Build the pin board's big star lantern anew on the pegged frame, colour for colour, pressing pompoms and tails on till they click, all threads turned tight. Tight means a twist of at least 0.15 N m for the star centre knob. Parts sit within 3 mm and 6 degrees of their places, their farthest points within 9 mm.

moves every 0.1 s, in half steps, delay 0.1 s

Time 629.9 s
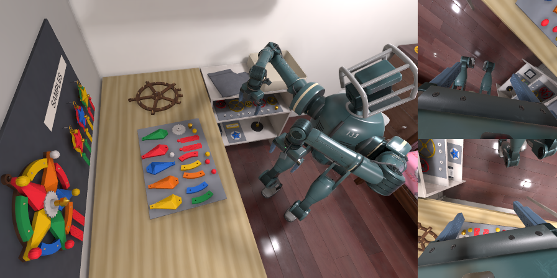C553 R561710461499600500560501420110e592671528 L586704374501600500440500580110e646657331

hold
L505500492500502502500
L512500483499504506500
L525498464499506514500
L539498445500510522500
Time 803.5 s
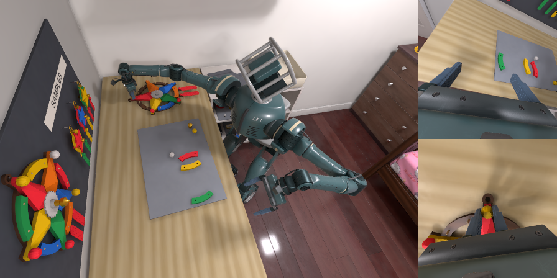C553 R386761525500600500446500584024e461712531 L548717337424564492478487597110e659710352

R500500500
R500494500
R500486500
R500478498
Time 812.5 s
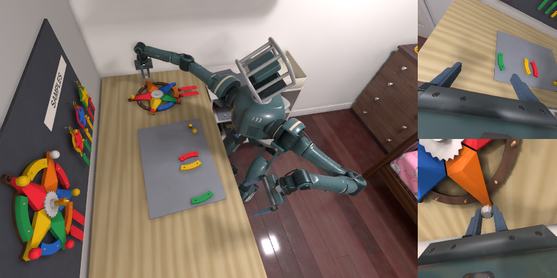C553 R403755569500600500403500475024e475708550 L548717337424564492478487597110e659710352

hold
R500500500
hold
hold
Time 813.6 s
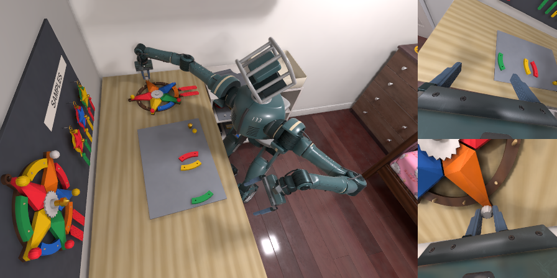C553 R403756569500600500403500475024e476709550 L548717337424564492478487597110e659710352

R500508500
R500508500
R500510500
R500510500
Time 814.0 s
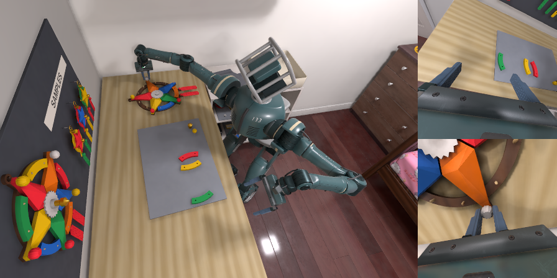C553 R403758569500600500403500475024e476709550 L548717337424564492478487597110e659710352

R500510500
R500510500
R500510500
R500510500
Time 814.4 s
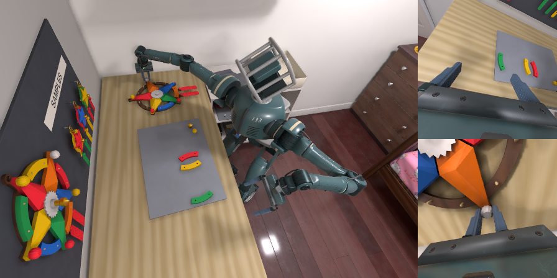C553 R403760569500600500403500475024e476709550 L548717337424564492478487597110e659710352

R500510500
R500512500
hold
R500508500
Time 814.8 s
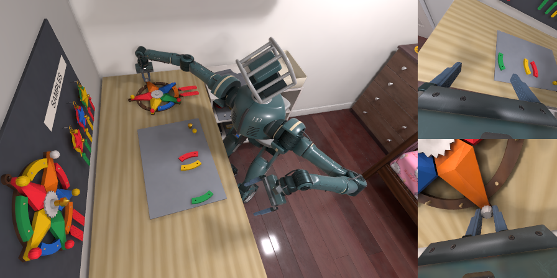C553 R403761569500600500403500475024e476709551 L549717337424564492478487597110e659710352

R500504500
R500502500
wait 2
R500500500500500500516
hold
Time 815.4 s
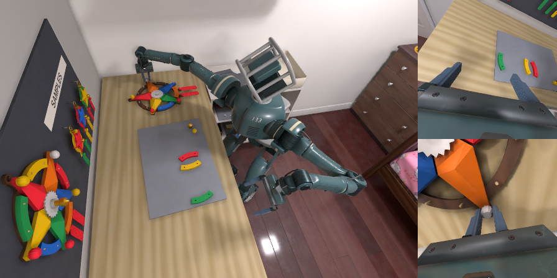C553 R403761569500600500403500475024e476709551 L548717337424564492478487597110e659710352

hold
hold
hold
R500498498
R500490498
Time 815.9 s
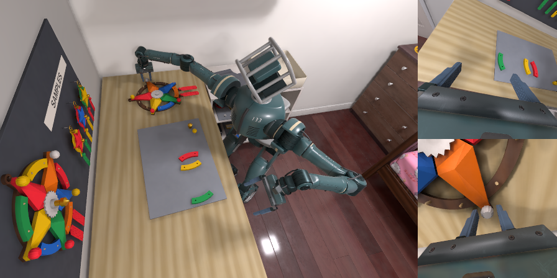C553 R403761569500600500403500475040e476709551 L548717337424564492478487597110e659710352

R500482500
R503466494500498500500
R508448483500494500500
R518446461500488500500
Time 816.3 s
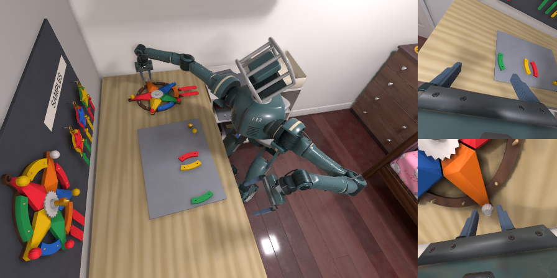C553 R404754567500600500404500473040e477708552 L548717337424564492478487597110e659710352

R530466430500480500500e541492536
R545488408498474498500e549492539
R552498396498472498500e549496535
R552500396498472498500
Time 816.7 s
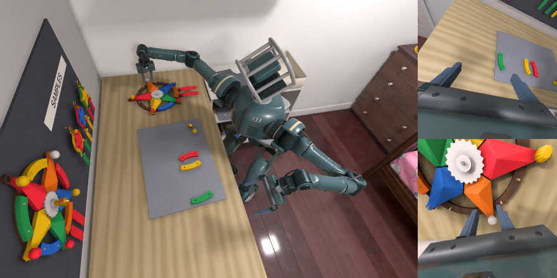C553 R410749553500600500409500460040e484706557 L548717337424564492478487597110e658710352

R550502396498472500500
R550502396498470498500
R550502394498470498500
R550502394498470498500
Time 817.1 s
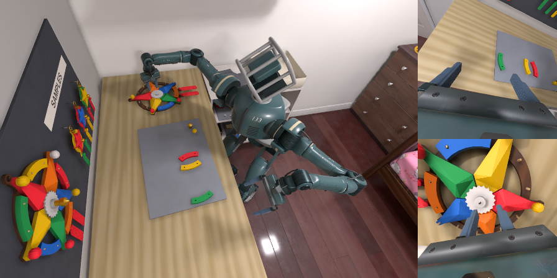C553 R421749532500600501419500442040e490705561 L548717337424564492478487597110e659710352

R550502396498472500500
R550500394496472500500
R550500394498470498500e475510486
R550500396498470498500e468516481
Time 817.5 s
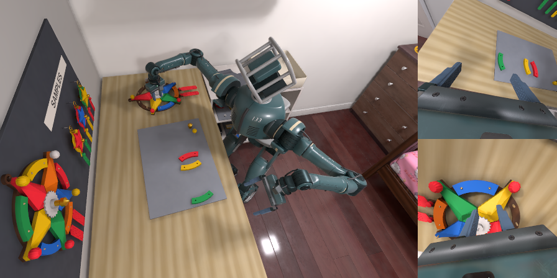C553 R432749511499600500432500426040e489705560 L548717337424564492478487597110e659710352

R550500396498472498500
R551500398498472498500
R551502398500470498500
R549502398500470500500
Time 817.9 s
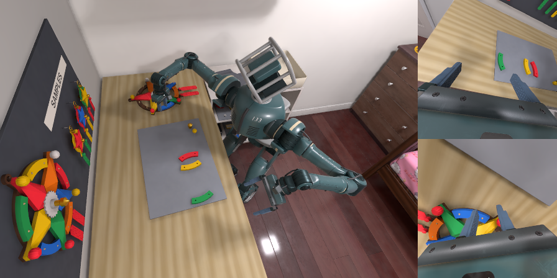C553 R443749490500600500449500414040e481707555 L548717337424564492478487597110e659710352

R550500396498472500500
R549500398498472500500
R549500398500472498500
R549500398500470498500
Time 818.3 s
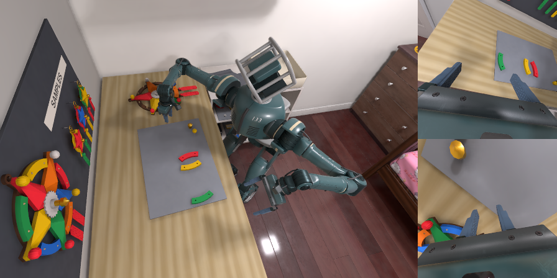C553 R453749469500600500468500405040e469710543 L548717337424564492478487597110e659710352

R552500396500470500500
R551500398498472500500e453506401
R551500398498472500500e459502394
R549500398498472500500
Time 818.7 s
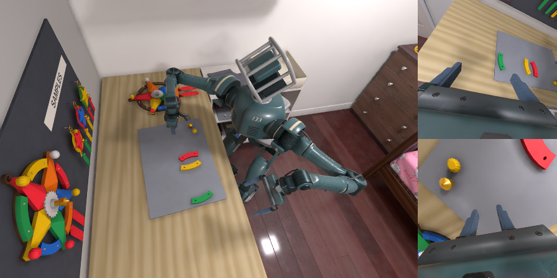C553 R464749448500600500488500401040e457713523 L548717337424564492478487597110e659710352

R549502398500472500500
R549500398500470500500e484484388 Le500498500
R549500400498470500500e494478389
R549500400498472500500e502486392
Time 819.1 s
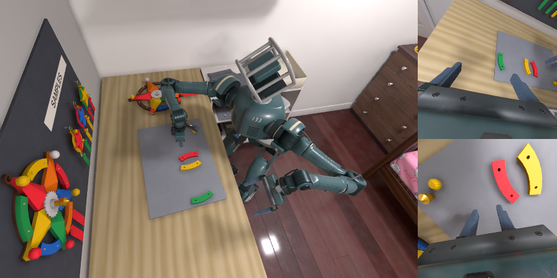C553 R474749427500600501510501400040e452713499 L548717337424564492478487597110e658710352

R549502400498472500500
R547502404500472500500
R542506413500476500500
R532514437498482500500
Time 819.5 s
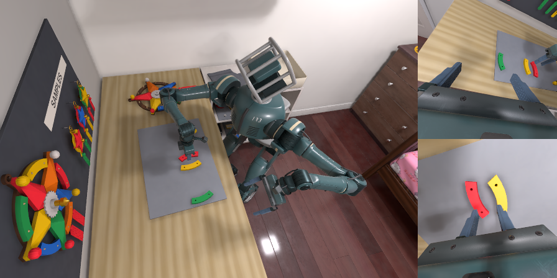C553 R484749407500600501529501404040e454711476 L548717337424564492478487597110e659710352

R517520465498490500500
R507518487498496500500
R500510496
hold
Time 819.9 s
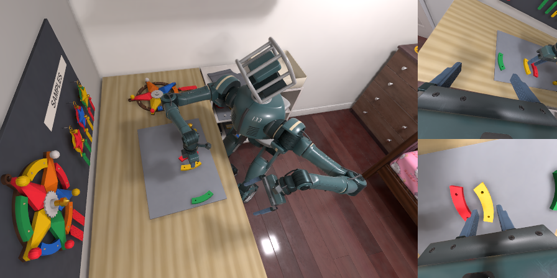C553 R488753400500600500536500407040e457712467 L548717337424564492478487597110e659710352

hold
hold
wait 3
R500510500
R500524500
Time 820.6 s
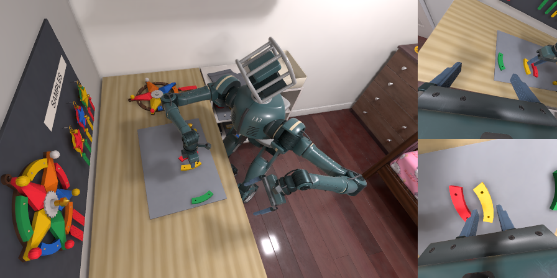C553 R488753400500600500536500407040e457712467 L548717337424564492478487597110e659710352

R498538502
R498546502
R498542502
R500530500
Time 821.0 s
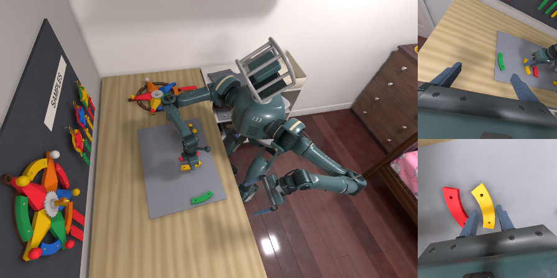C553 R487761400500600500536500407040e456716468 L548717337424564492478487597110e659710352

R500518500
R500510500
hold
hold
R500504500502500500460
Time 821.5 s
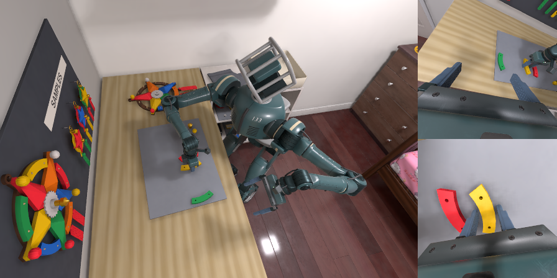C553 R487764400500600499535499407040e456718469 L548717337424564492478487597110e659710352

hold
hold
hold
hold
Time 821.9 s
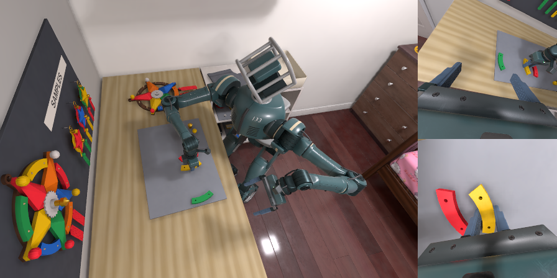C553 R488764400500600499536499407028e457718468 L548717337424564492478487597110e659710352

hold
R498496502
R498484502
R498462500500502500500
R498438502
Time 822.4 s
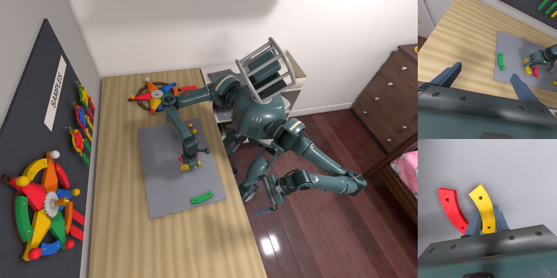C553 R487763400500600500536500407028e457717468 L548717337424564492478487597110e659710352

R488432519500510500500
R470446547500522500500
R455468572500532500500
R448486584500536500500
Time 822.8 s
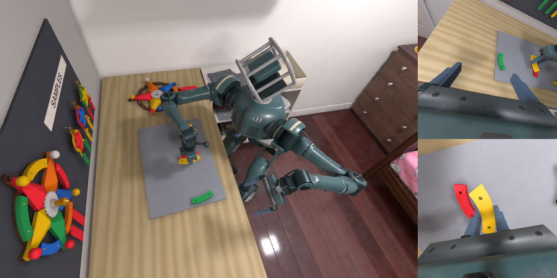C553 R484751404500600500528500404028e455712472 L548717337424564492478487597110e659710352

R448498586502538498500
R446502585502538498500
R446500587500538500500
R446500587500538500500
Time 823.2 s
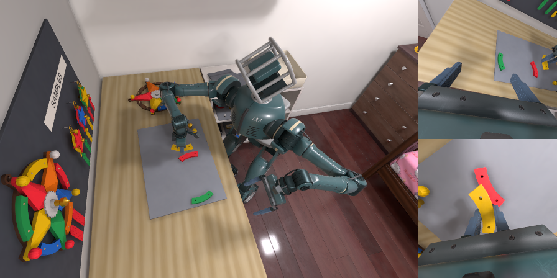C553 R473749422500600500502500400028e452712492 L548717337424564492478487597110e659710352

R448500588502538500500
R446500585502538500500
R446500585502538500500
R446500585500540500500
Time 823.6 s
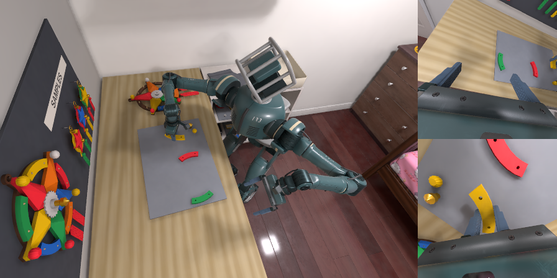C553 R462749440500600500474500403028e454712513 L548717337424564492478487597110e659710352

R446500587500540500500
R446500587502538502500
R446500587502538502500
R446500585500538500500
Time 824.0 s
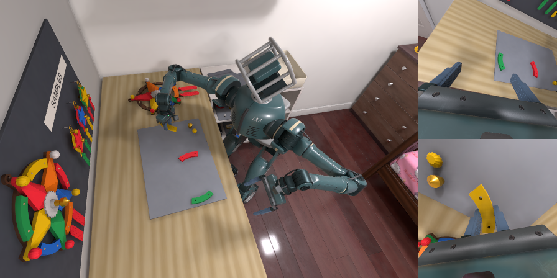C553 R451749458500600500448500414028e461711531 L548717337424564492478487597110e659710352

R446500585500538500500
R446500585502538500500
R446500587502538500500
R446500587500538500500
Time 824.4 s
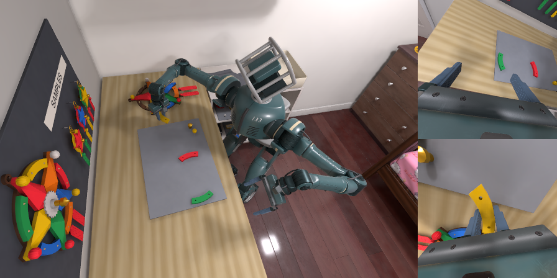C553 R440749475500600500427500432028e469710543 L548717337424564492478487597110e659710352

R446500587500538502500
R446500587502538502500
R446500587502538502500
R446500585502540500500
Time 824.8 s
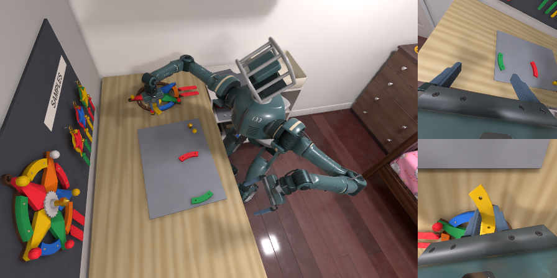C553 R428749493500600500411500454028e476709551 L548717337424564492478487597110e659710352

R446500585500540500500
R446500587500538500500
R446500587502538502500
R446500585502538502500
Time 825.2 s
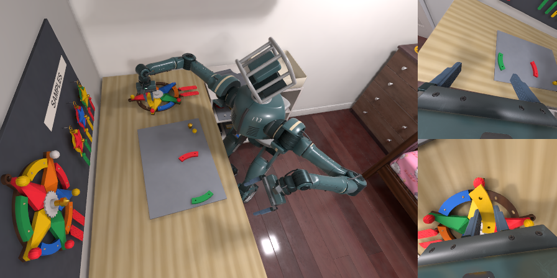C553 R417749511501600499402500481028e478708553 L548717337424564492478487597110e659710352

R446500585502538502500
R448500588502538500500
R448500588502538500500
R446500585502538502500
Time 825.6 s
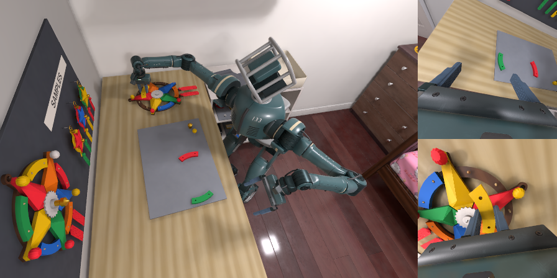C553 R406749529500600499400500509028e476708551 L548717337424564492478487597110e659710352

R451512576502534502500
R463532559502526502500
R477544536502516500500
R488540517
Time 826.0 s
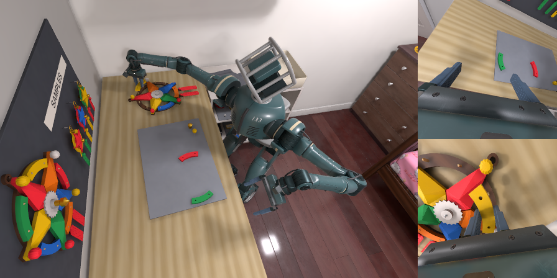C553 R396753545500600499405500533028e470710545 L548717337424564492478487597110e659710352

R496526504
R498510500500500502500
hold
hold
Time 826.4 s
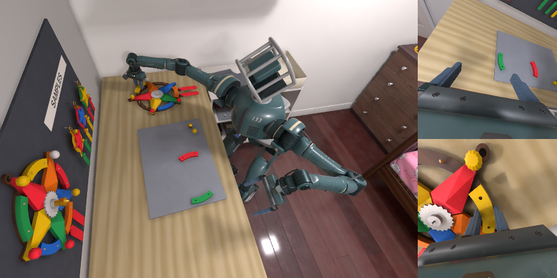C553 R394758547500600500407500535028e469711543 L548717337424564492478487597110e659710352

hold
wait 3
R500502500
R502506500
R502510500
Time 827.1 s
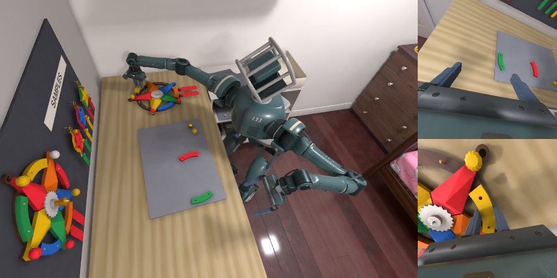C553 R394759547500600499407500536028e469711543 L548717337424564492478487597110e659710352

R502510500
R500508498
R500508500
R500508500
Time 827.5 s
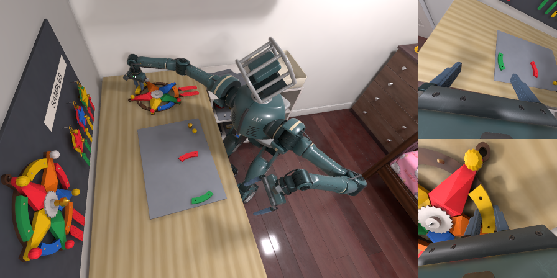C553 R394760547500600499407500536028e470711544 L548717337424564492478487597110e659710352

R500510500
R500510500
R500510500
R500512500
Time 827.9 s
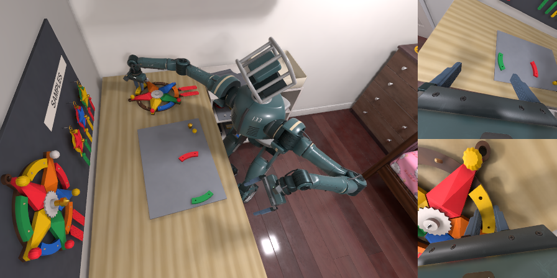C553 R394762547499600499407500536028e470711544 L548717337424564492478487597110e659710352

R500514500502500498500
R500514500
R500514500
R500510500
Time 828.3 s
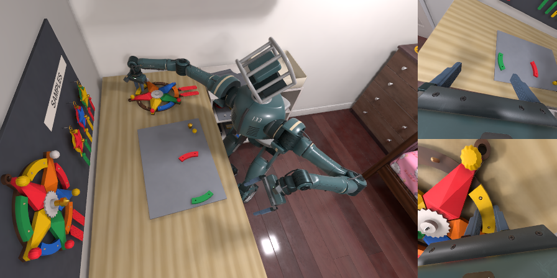C553 R394764547500600500407500536028e470712544 L548717337424564492478487597110e659710352

R500504500
hold
hold
R500500500500500500500
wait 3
R500500500500500500512
hold
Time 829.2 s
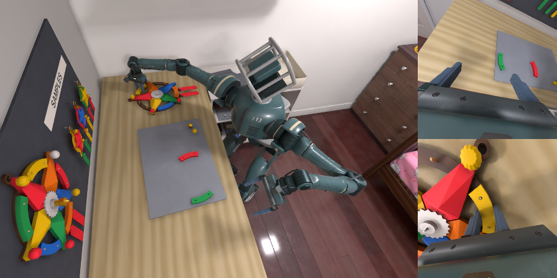C553 R394764547500600499407500536028e470712544 L548717337424564492478487597110e659710352

R500502500
hold
hold
R500498500
R500496500
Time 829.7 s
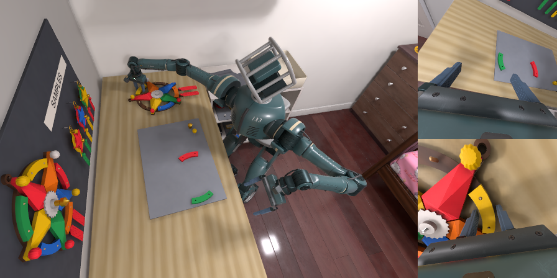C553 R394765547500600499407500536040e470712544 L548717337424564492478487597110e659710352

R500488500
R500478500
R502456496
R505434490
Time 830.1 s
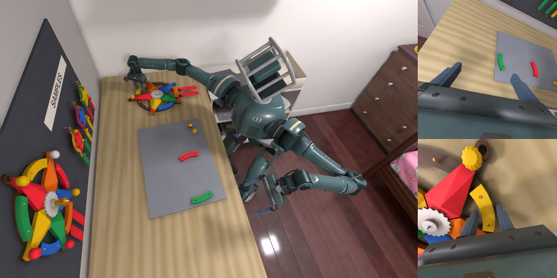C553 R394762547500600499407500536040e470711544 L548717337424564492478487597110e659710352

R519436466500506500500
R540456433500512500500
R558480413500516498500
R567494404500518498500
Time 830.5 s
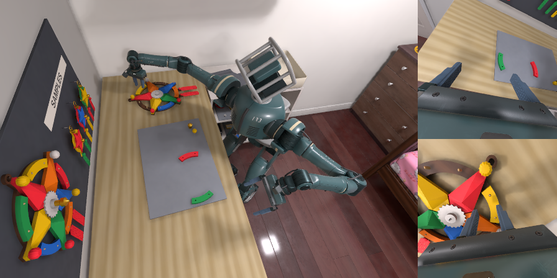C553 R399750540499600500408499539040e473709548 L548717337424564492478487597110e659710352

R567502400498518498500
R567504400498518500500
R567502400498518500500
R567502400498518498500
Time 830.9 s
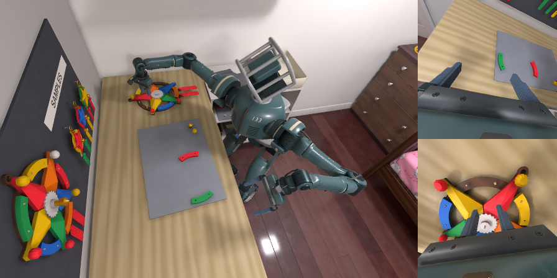C553 R412749520499600500414499550040e479707554 L548717337424564492478487597110e659710352

R568502398498518498500
R568502398498518498500
R567502400498518498500
R565502399498518498500
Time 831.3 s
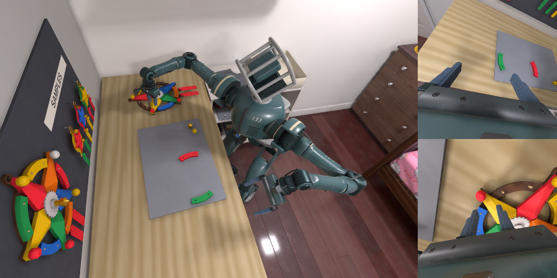C553 R426749500499600500421499561040e479707553 L548717337424564492478487597110e659710352

R565502399500518498500
R567500400500518498500
R567500402500518498500
R565500401498518500500e453516444
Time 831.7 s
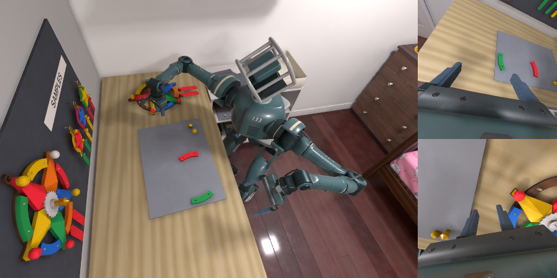C553 R440749480500600500429500571040e472710546 L548717337424564492478487597110e659710352

R565500401500518500500e450512431
R565500401500518500500
R567500402500518498500
R567500404500518498500
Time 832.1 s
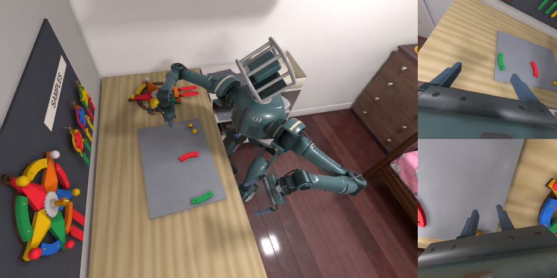C553 R454749460499600500439499579040e462713532 L548717337424564492478487597110e659710352

R567500404500518500500
R565502401500518500500e470496393
R565500401498518500500e478478394
R565500403498518500500e486468392
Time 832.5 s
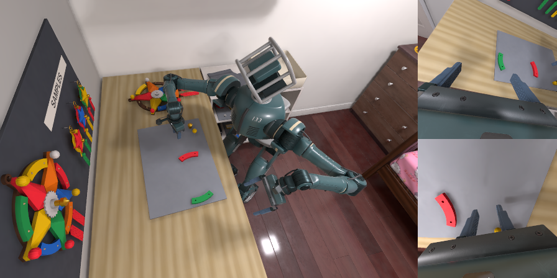C553 R468749440500600500449499586040e454716510 L548717337424564492478487597110e659710352

R560502411500516500500e493480397
R553506420500514500500e501492406
R537514445500510500500
R519522472498506500500
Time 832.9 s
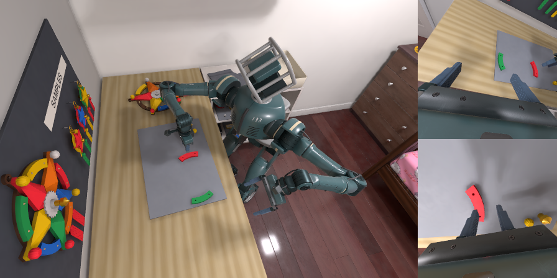C553 R481750421500600501459499591040e452711489 L548717337424564492478487597110e659710352

R507518491
hold
hold
R498500500
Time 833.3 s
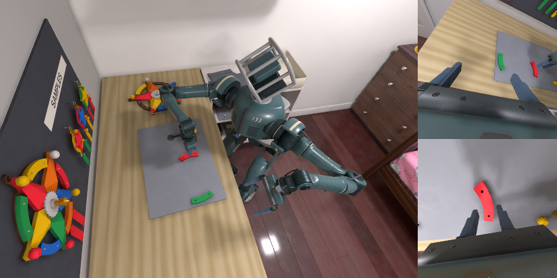C553 R483753417500600500462500592040e452713485 L548717337424564492478487597110e658710352

hold
hold
hold
R500510500
R500524500
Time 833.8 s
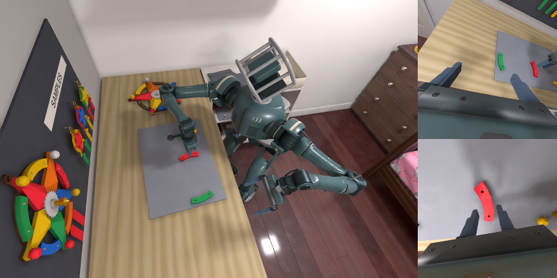C553 R483753417500600500462500592040e452713485 L548717337424564492478487597110e658710352

R500538502
R500544500
R500540500
R500532500
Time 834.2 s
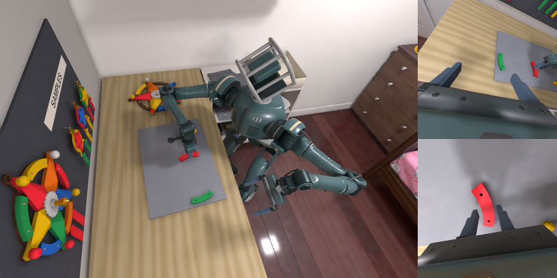C553 R483760417500600500462500592040e452716486 L548717337424564492478487597110e658710352

R500520500
R500510500
hold
hold
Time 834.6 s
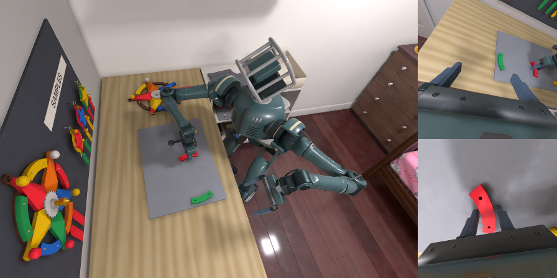C553 R483764417500600499462501592039e453718486 L548717337424564492478487597110e658710352

R500504500502500500460
hold
hold
hold
